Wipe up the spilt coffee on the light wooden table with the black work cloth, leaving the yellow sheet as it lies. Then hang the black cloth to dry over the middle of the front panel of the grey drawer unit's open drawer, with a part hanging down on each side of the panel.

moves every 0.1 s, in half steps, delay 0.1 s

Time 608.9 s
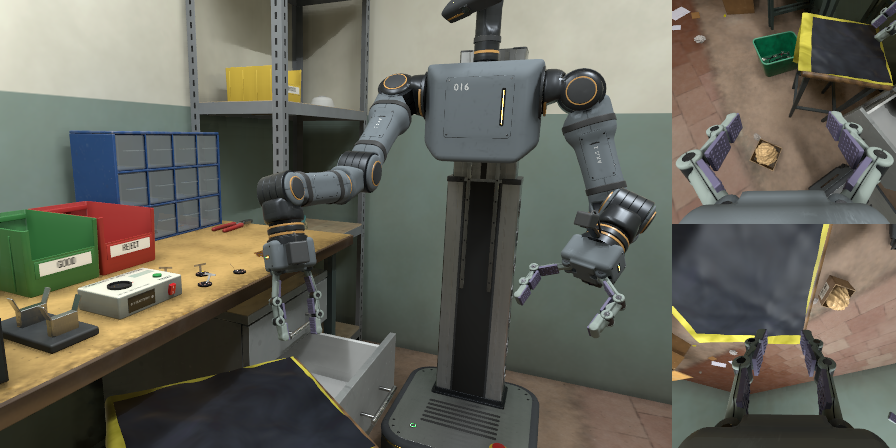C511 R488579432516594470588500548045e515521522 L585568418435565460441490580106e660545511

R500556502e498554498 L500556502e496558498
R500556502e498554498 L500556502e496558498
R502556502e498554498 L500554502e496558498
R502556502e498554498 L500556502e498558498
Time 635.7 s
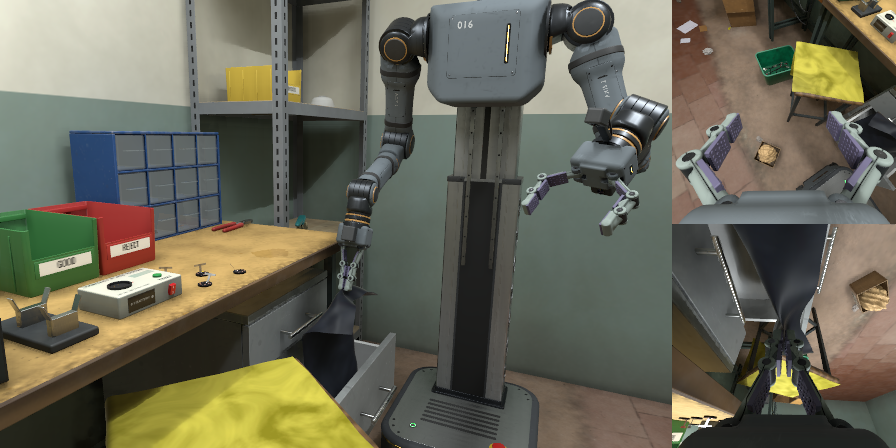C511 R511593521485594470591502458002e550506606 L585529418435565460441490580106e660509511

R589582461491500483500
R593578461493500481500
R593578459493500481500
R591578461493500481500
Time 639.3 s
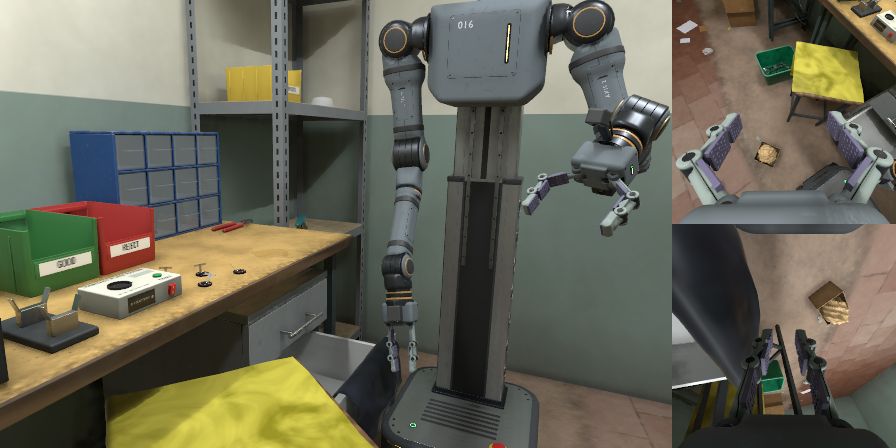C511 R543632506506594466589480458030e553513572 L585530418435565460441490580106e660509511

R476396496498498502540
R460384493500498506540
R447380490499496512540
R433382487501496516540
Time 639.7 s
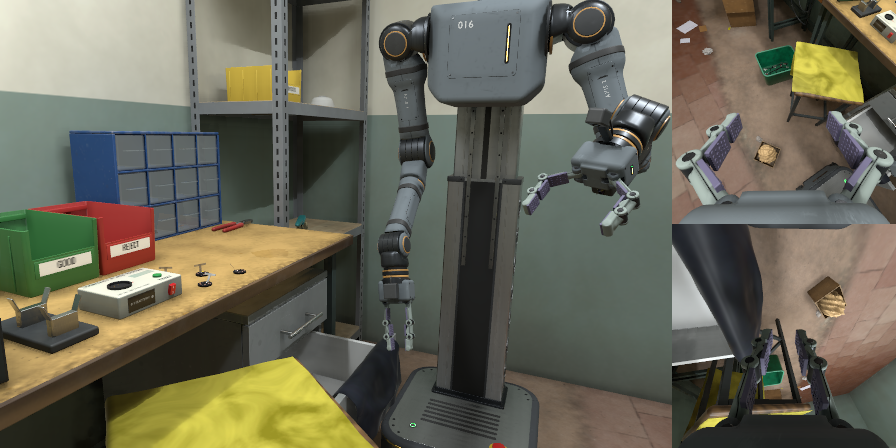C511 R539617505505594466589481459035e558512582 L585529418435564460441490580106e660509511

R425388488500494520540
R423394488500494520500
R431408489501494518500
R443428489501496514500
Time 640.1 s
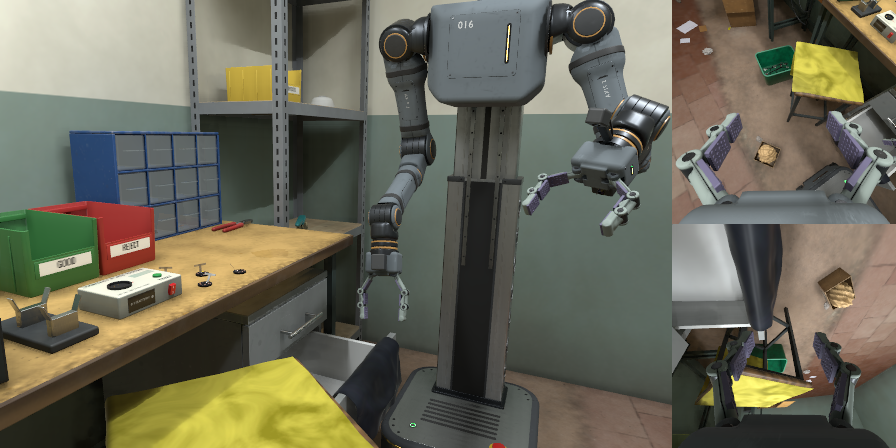C511 R528600503497594466592490462080e560510589 L585529418435564460441490580106e660509511

R460450493499498510500
R476472496
hold
hold
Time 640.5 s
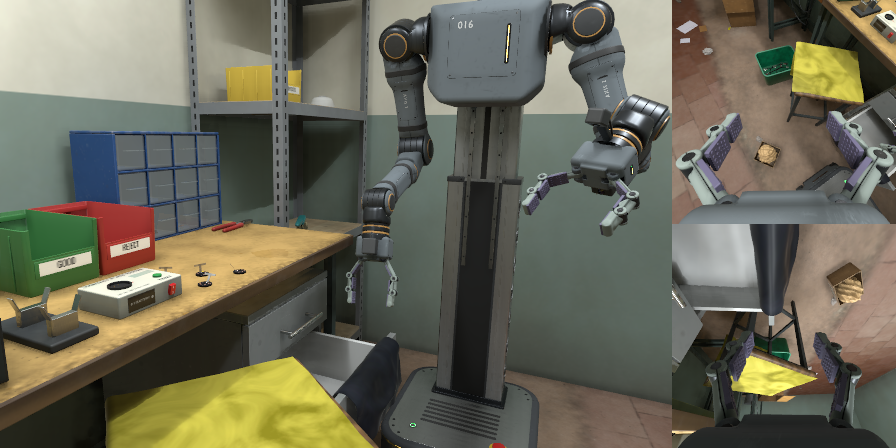C511 R522592502492594466593494463079e559510590 L585529418435565460441490580106e660509511

hold
hold
hold
hold
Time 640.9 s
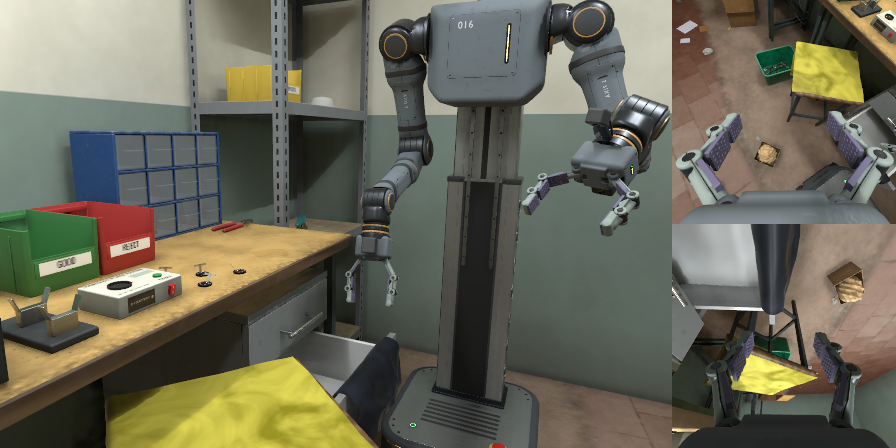C511 R522592502492594466593495463079e559510590 L585529418435565460441490580106e660509511

hold
hold
hold
hold
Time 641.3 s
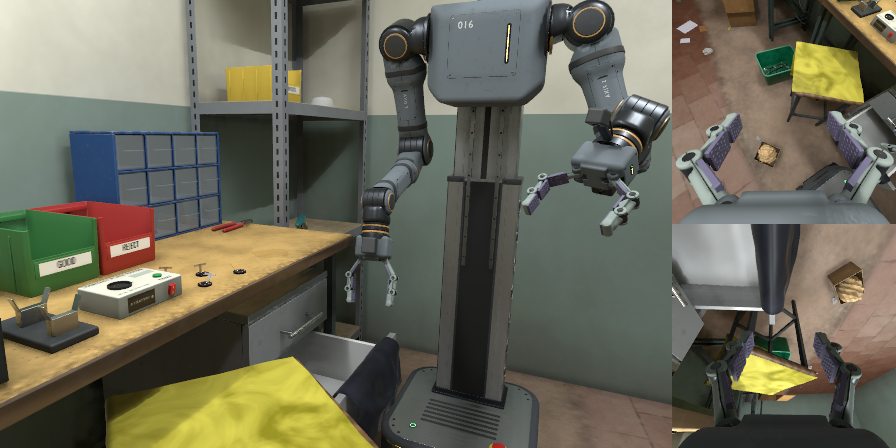C511 R522592502492594466593495463079e559510590 L585529418435565460441490580106e660509511

hold
hold
hold
hold
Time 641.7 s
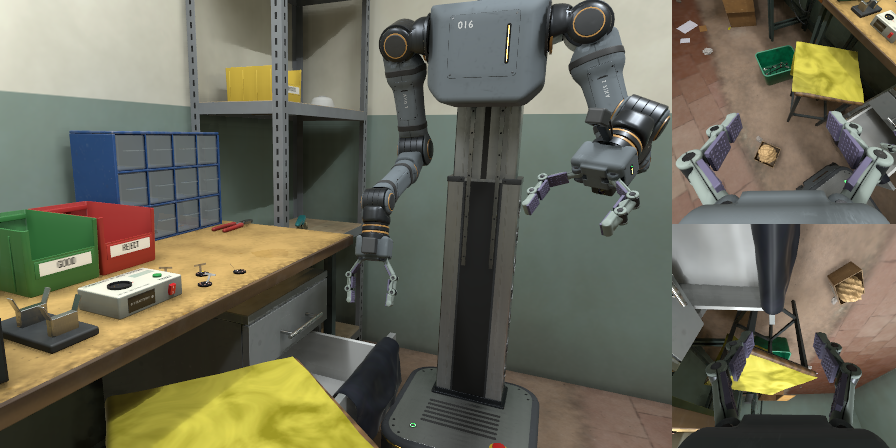C511 R522592502492594466593495463079e559510590 L585529418435565460441490580106e660509511

hold
hold
hold
hold
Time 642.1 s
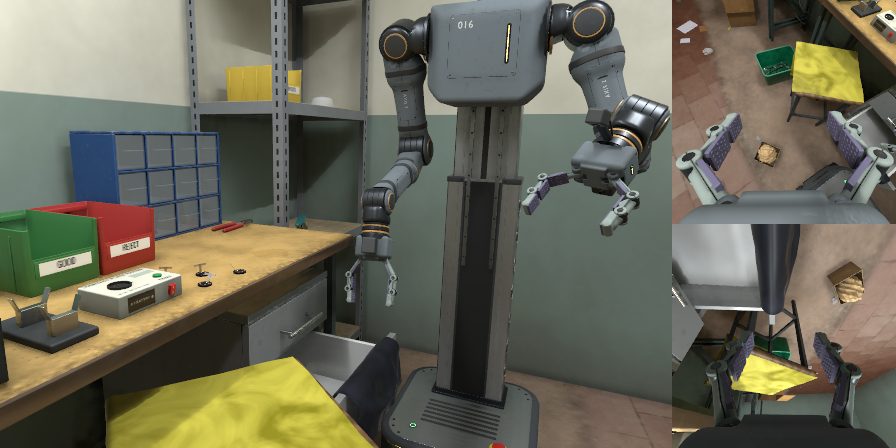C511 R522592502492594466593495463079e559510590 L585529418435565460441490580106e660509511

done
